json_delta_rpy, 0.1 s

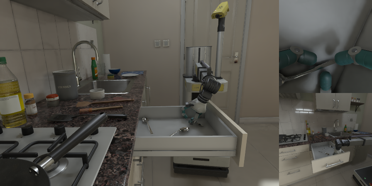R 729 -159 774, -18 -42 -89, -97 -7 23, 30, tips 0 -23 132, 20 12 132, -20 12 132. Camera 1710 -253 1198, -95 -19 -25, -18 98 -4

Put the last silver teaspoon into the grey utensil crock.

{"arm": {"grip": 0.22}}
